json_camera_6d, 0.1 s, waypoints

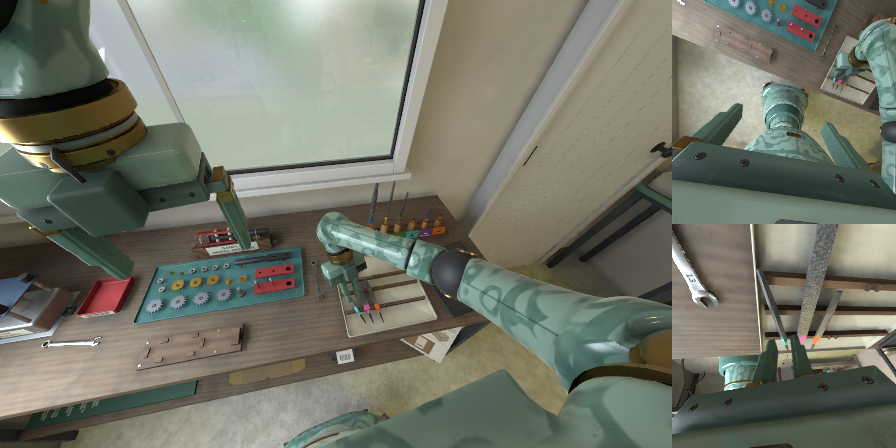R 47 202 635, 26 91 33, 87 -37 33, 19. L -162 28 240, 1 68 73, 95 -23 21, 110. Base. Camera 1350, 0 -69 -73
{"right": {"position": [0.047, 0.202, 0.635], "rotation": [-0.422, -0.205, 0.883, 0.869, -0.368, 0.330], "gripper": 0.019}, "left": {"position": [-0.162, 0.028, 0.240], "rotation": [-0.309, -0.696, 0.648, 0.951, -0.230, 0.207], "gripper": 0.110}, "base": [0.000, 0.000, 0.000]}

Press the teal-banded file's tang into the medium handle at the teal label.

{"right": {"position": [0.045, 0.214, 0.646], "rotation": [-0.422, -0.208, 0.882, 0.870, -0.367, 0.330], "gripper": 0.018}, "left": {"position": [-0.162, 0.028, 0.239], "rotation": [-0.309, -0.693, 0.651, 0.951, -0.228, 0.208], "gripper": 0.110}, "base": [0.000, 0.000, 0.000]}
